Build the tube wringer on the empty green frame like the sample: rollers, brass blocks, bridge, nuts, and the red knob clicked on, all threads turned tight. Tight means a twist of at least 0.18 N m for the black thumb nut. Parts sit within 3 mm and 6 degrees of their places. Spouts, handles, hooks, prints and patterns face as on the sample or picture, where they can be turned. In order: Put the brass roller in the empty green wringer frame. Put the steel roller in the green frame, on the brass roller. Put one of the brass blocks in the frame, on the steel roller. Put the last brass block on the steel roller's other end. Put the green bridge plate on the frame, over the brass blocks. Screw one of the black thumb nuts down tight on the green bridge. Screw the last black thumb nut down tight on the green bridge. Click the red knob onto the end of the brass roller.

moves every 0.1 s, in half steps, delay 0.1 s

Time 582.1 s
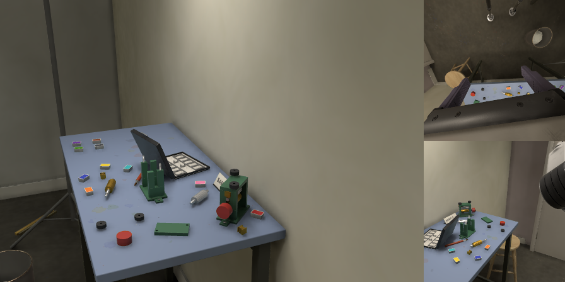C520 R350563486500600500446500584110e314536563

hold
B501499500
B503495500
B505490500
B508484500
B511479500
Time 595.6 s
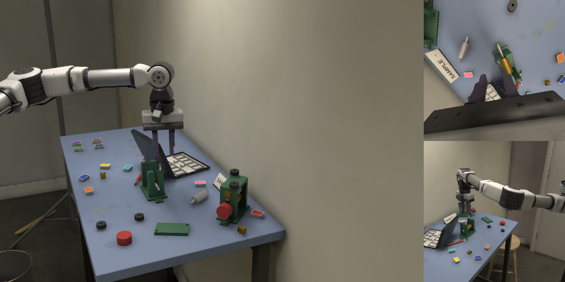C520 R473618537501600499401500489036e383568536

R578508470502542500500
R571520465502542500500
R561540463500542498500
R548554465500540498500
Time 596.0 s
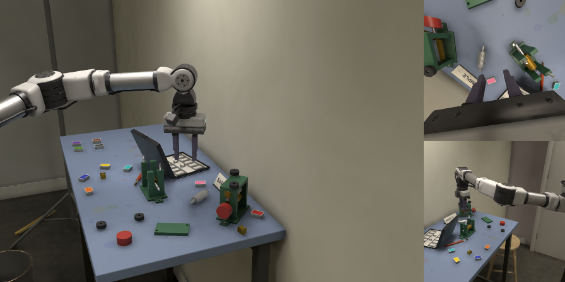C520 R488621530500600500402500519039e397570530

R535566473500538500500
R523566482500536500500
R512560490500530500500
R505550495500524498500
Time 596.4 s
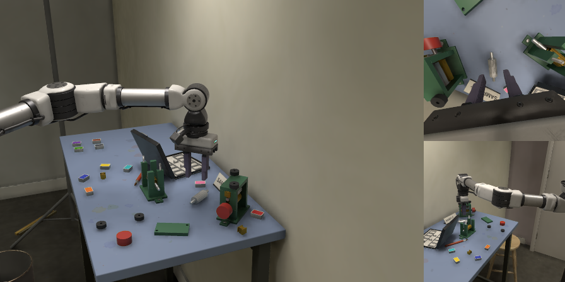C520 R493634526500600500409500542039e402577528

R503536496500518498500
R500526500500512500500
R500514500500506500500
hold
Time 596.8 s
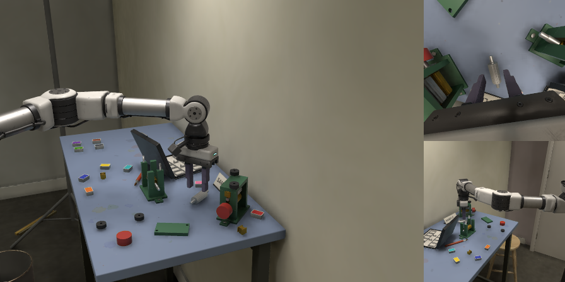C520 R493640526501600500414501551039e403580528

hold
R500498500500500500500
hold
R500508500
R500522500
R502534498
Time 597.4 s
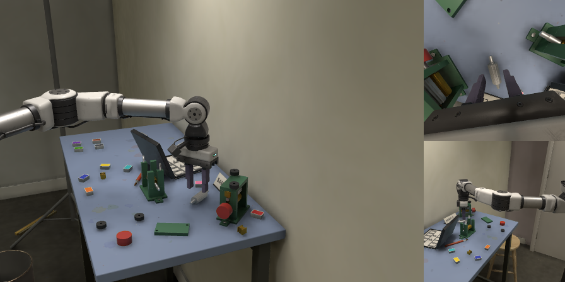C520 R493641526501600500414501551039e402581528

R502534498500502500500
R500528500
R500522502500500500500
R500518502
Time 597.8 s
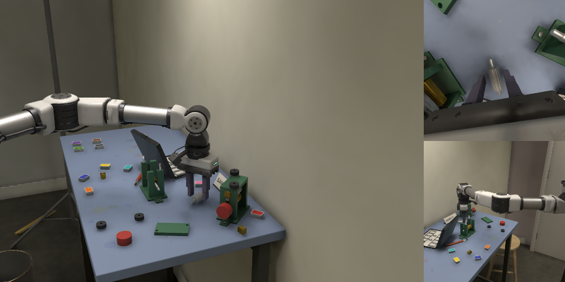C520 R494647526501600500414501552039e403584528

R500510500
hold
hold
R500500500500500500461
hold
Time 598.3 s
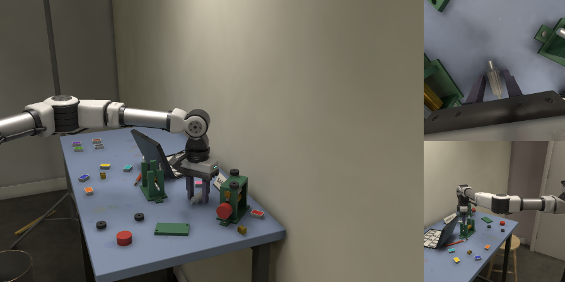C520 R494649526501600500414501551039e403585528

hold
hold
hold
hold
hold
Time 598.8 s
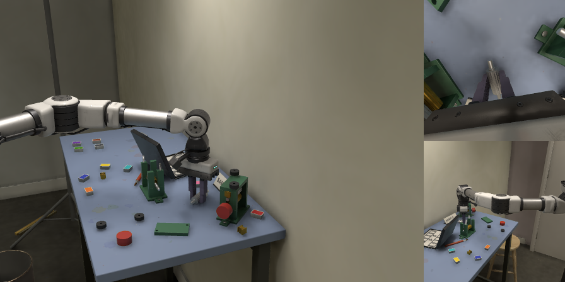C520 R494649526501600500414501551022e403585528

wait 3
R498474500500494500500
R498446500500486500500
R494418501500474500500
R490406500500466500500
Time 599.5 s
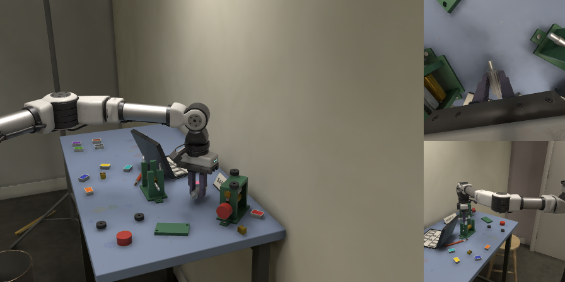C520 R493640526501600499410501543022e402580528

R478402500500460500500
R466402498500460500500
R449410504500458500500
R436420506500458500500
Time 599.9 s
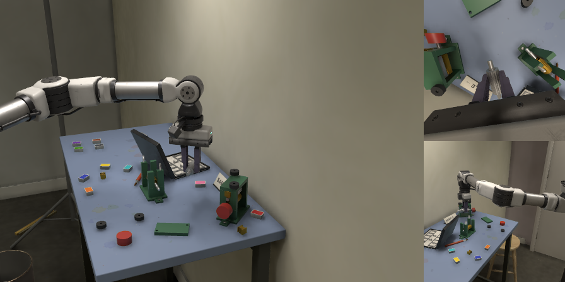C520 R487621526501600500401501517022e396570531

R422440518500458500500
R415458527498460500500
R415480539498460502500
R424496544500462502500
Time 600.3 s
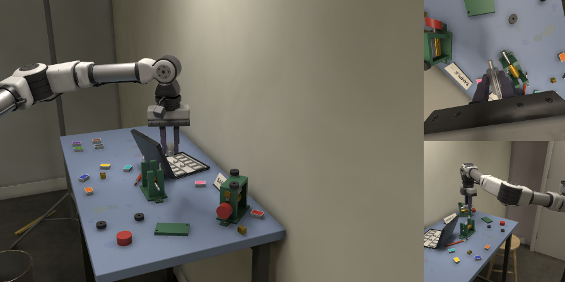C520 R470612531501600499401501488022e380564536

R441516541500468502500
R458530532500476500500
R476540520500480500500
R488540512500482500500
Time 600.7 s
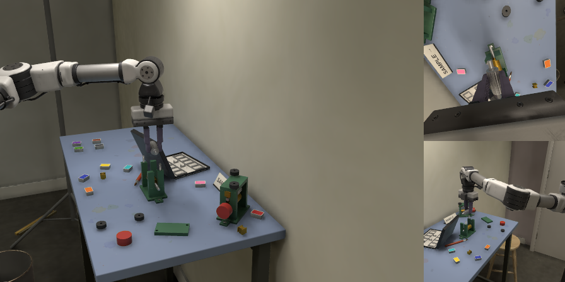C520 R461618538501600499405501468022e370566539

R493534505500484500500
R496526501500488500500
R500514500
hold
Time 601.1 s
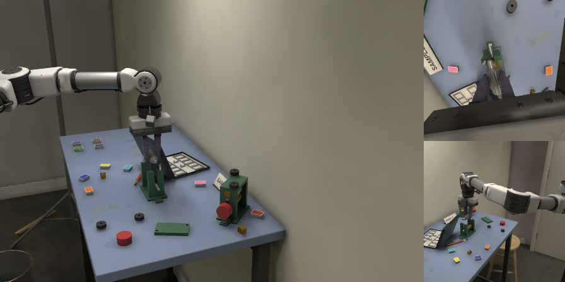C520 R460623538501600499408500461022e369568539

hold
hold
R500506500
R500514500
R498522500
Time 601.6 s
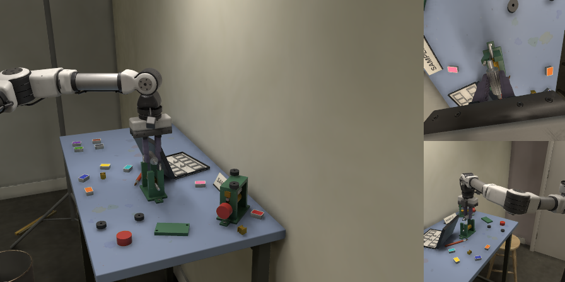C520 R460625538501600499408500461022e369569540

R498524500
R498524500
R500524500
R500530500
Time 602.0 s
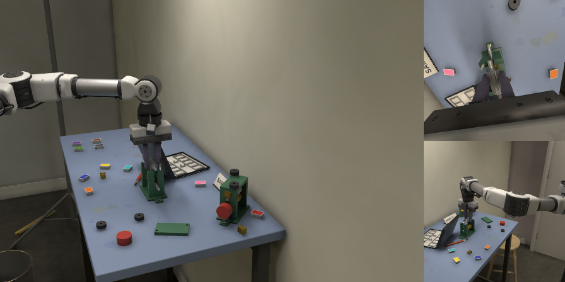C520 R460629538501600499408500461022e369572540

R500538500
R500532500
R500520500
hold
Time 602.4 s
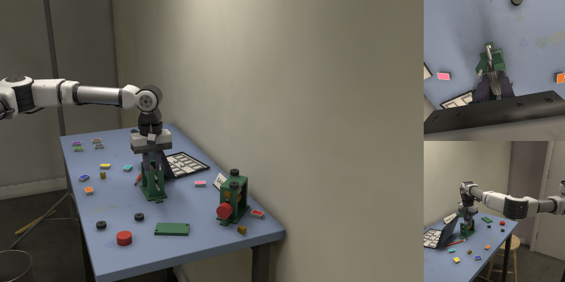C520 R460636538501600499408500461022e369575540

hold
R500502502500500500510
hold
hold
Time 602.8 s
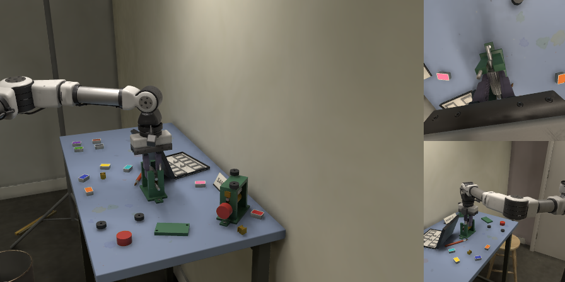C520 R460636538501600500408501461030e369575540

R500500500
hold
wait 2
R500488500
R500472500e502492498
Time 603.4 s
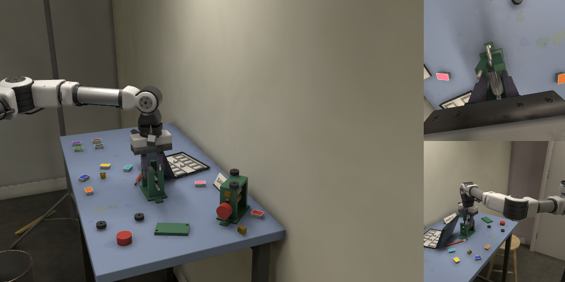C520 R460635538501600500408500461032e369574540

R500456500e500486498
R500450500500498500500
R493448505500488500500
R482450509500476500500
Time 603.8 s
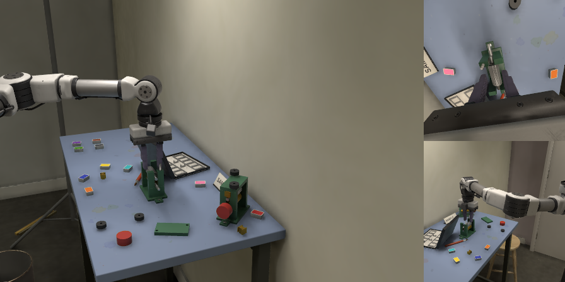C520 R460626538501600500409501459032e369571540

R468458519500466500500
R457468525500462500500
R448480530500458500500
R446486532500458500500
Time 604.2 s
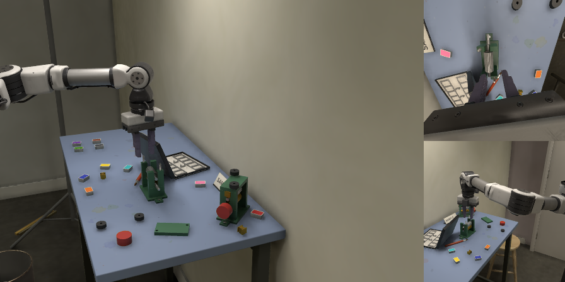C520 R452619543501600500422501437032e361566540

R444492531500460502500
R444494531500460502500
R444498533500460500500
R444500533500460500500
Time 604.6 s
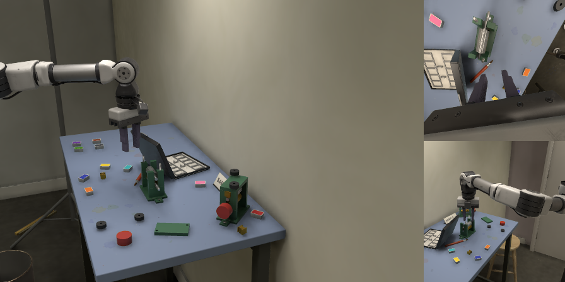C520 R441618549500600500443500418032e351564540

R444502533500460500500
R446506532500460500500
R446510532500460500500
R446516532500460500500
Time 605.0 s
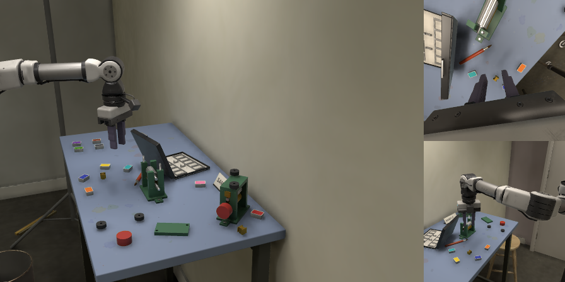C520 R430619556501600500468500405032e341564539

R448524530500460500500
R453534527500460500500
R460542524500460502500
R464548520500460502500
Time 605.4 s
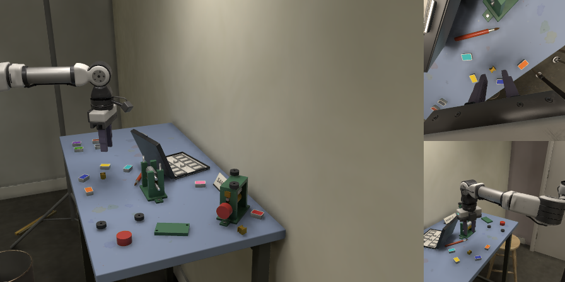C520 R419626562500600500499500400032e333566537

R475550514500462500500
R482550509500466500500
R491544505500472500500
R495536503500476500500
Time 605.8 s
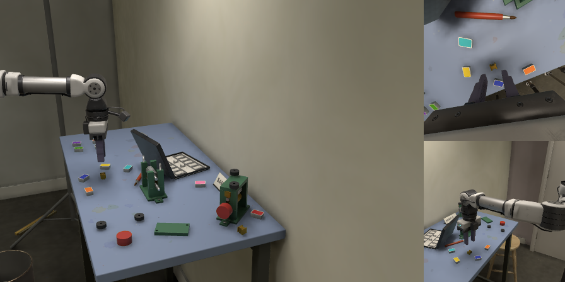C520 R416635564500600499520499402032e330570537

R498526502500482500500
R498518502500488500500
R500510500
hold
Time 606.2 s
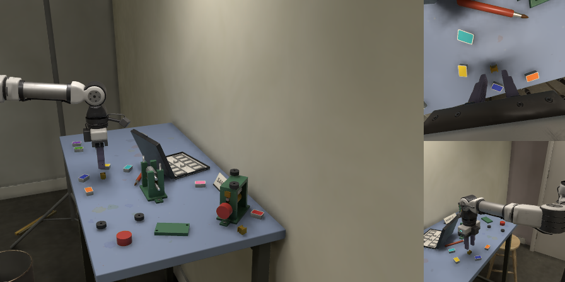C520 R416639564500600499529499404032e330571537

hold
hold
R502514500
R504528503500498500500
R504536503
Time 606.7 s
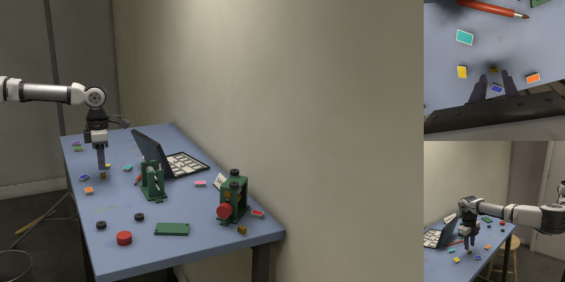C520 R416641564500600499529499404032e330573538

R502530500
R500526498
R500520500
R500514502
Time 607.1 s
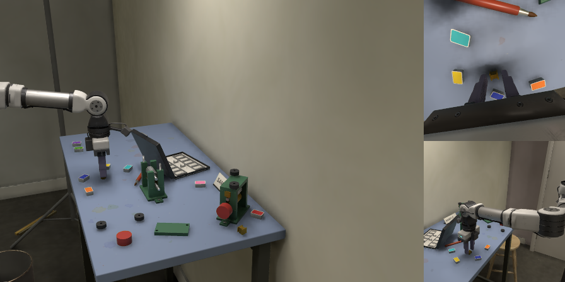C520 R417647564500600499530499405032e331575538

hold
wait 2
R500498500500500500468
hold
hold
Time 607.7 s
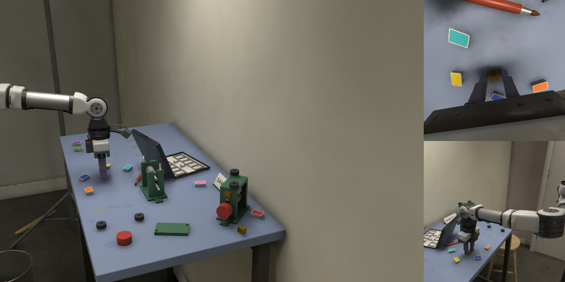C520 R417647564500600499530499405032e331576538

hold
hold
hold
hold
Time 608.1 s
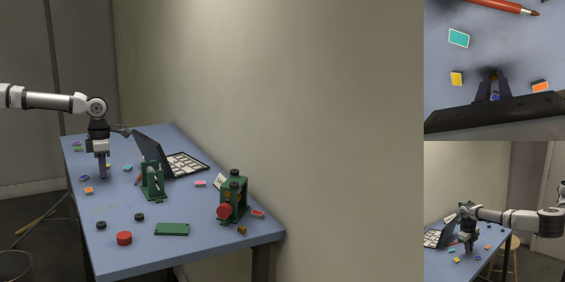C520 R417647564500600499530499405016e331576538

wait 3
R500474498
R502444498500498500500
R513416496
R524406490500496500500
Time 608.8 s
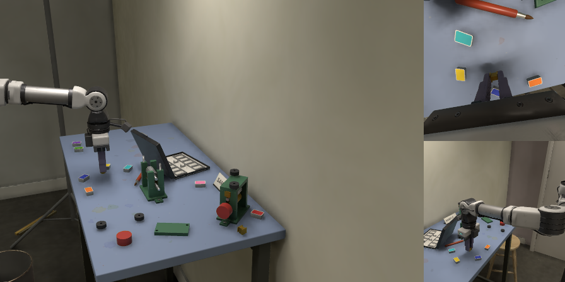C520 R418636564501600500531499405016e331571538

R543406483500494500500
R561416476500494500500
R580434469500496500500
R593452463500496500500
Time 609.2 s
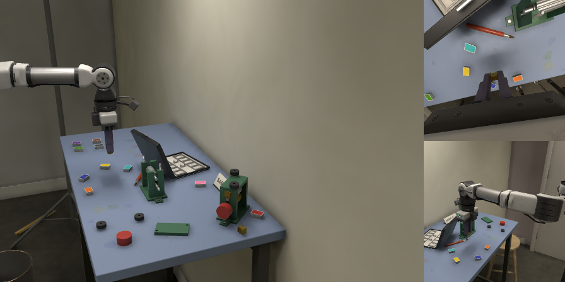C520 R429621559500600500534500406016e340562538

R602470460500494500500
R604484458500494500500
R593498463500496500500
R576508470500496498500
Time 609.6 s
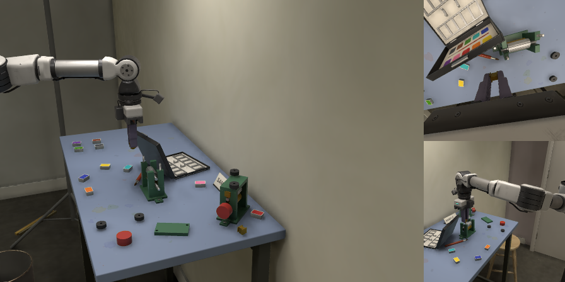C520 R449617551500600499537499407016e359560539

R548514481
R526514488
R511514496
R506512499
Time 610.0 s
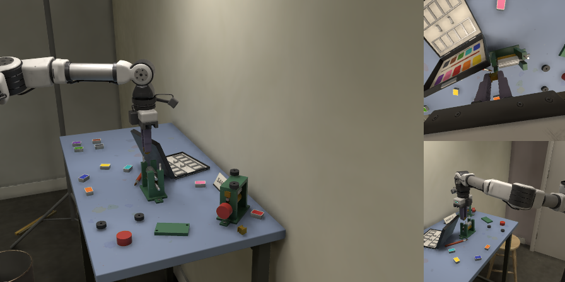C520 R456620548501600499538499408016e365562538

R502506500500498500500
R500502500
hold
hold
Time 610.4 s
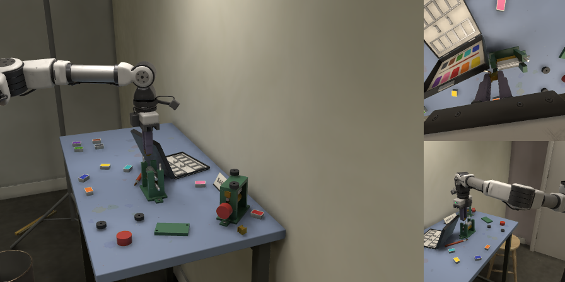C520 R456621548501600499539499408016e365562539

R500508500
R500516500502502500500
R498522500
R498524500
R500522500
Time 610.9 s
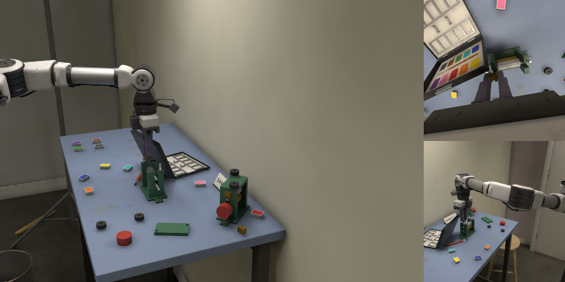C520 R456625548501600500538500408016e365564539

R500520500
R500520500
R498524500
R498522500
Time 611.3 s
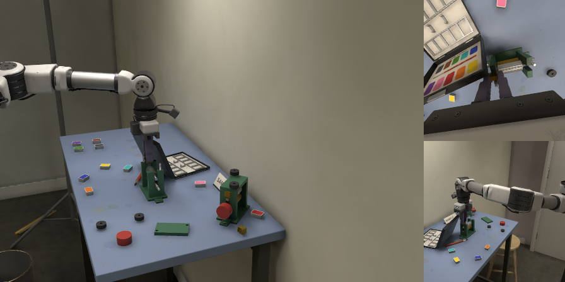C520 R456628548501600500538500408016e365566539

R498516500
hold
hold
R498504500500500500510
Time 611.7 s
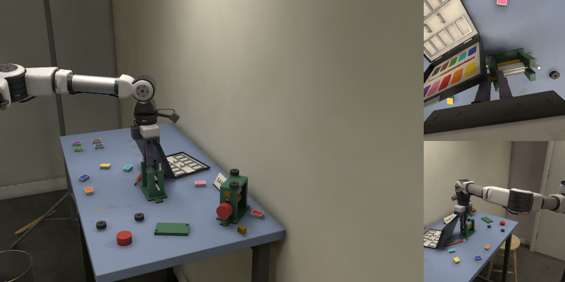C520 R456630548501600500538500408016e365566540

hold
hold
hold
hold
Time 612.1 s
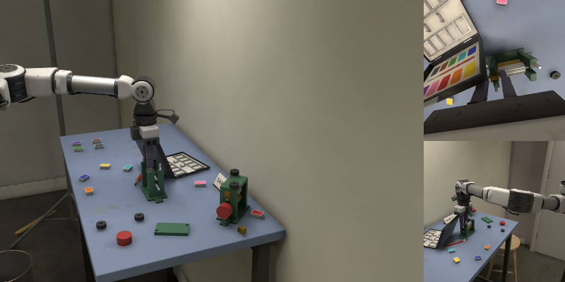C520 R456631548501600500538500408026e365567540

hold
hold
hold
hold
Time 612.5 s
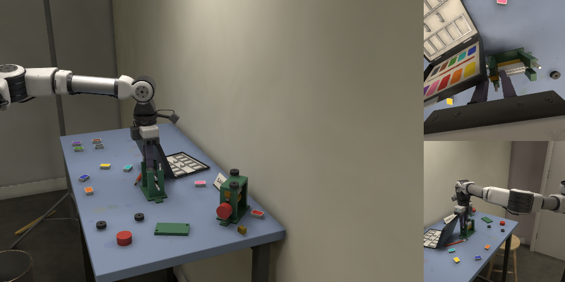C520 R456631548501600500538500408026e365567540

hold
R500486500
R500470500
R500444498
R503424494
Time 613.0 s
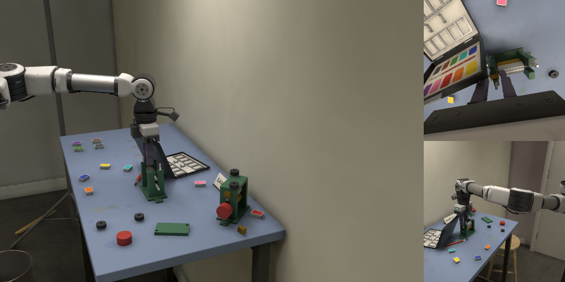C520 R456627548501600500538500408026e365564539

R512406486
R521402473500498498500
R533416459501496496500
R541436446503494492500
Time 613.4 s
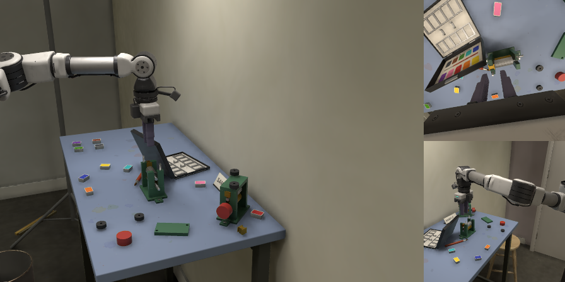C520 R459609545502600501539500408026e368555536

R556462430504492490500
R564480417504492490500e547490485
R572494408504490490500e557498485
R574500405506490491500e565516486
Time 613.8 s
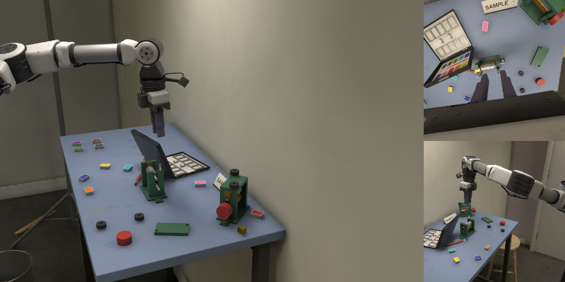C520 R470601530508600503544500410026e377552533

R574500405506490489500e570516483
R574502405506492489500e571508475
R574502407506492489500
R576508407506492489500
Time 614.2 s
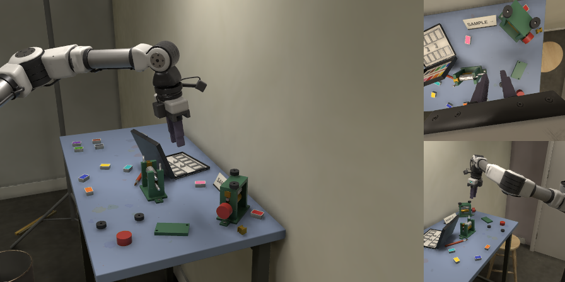C520 R485602511514599508550500413026e391553528

R577516411506490489500
R579526416506490489500
R580540422506490491500
R580554432506492491500
